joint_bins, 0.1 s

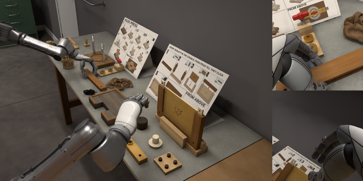R joints -3 35 28 115 103 -49 -48, 573 -421 270, 69 48 -54, 44 31 84, 26, tips 15 29 134, 25 71 135, 7 71 135, -11 72 131. L joints 33 59 -57 91 45 -31 58, 680 338 22, 1 -34 -94, -100 -3 0, 34, tips 15 -27 134, 24 -77 135, 7 -77 135, -11 -77 131. Torso joints 829. Base. Camera 212 -1024 791, 43 73 -53, 86 -51 0

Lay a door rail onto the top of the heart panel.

128 128 128 128 128 128 128 64 128 128 128 128 128 128 128 128 128 128 128 128 129 132 129 133 130 125 129 47 128 130 129 128 127 129 128 128 128 128 127 128 128 128 128 128
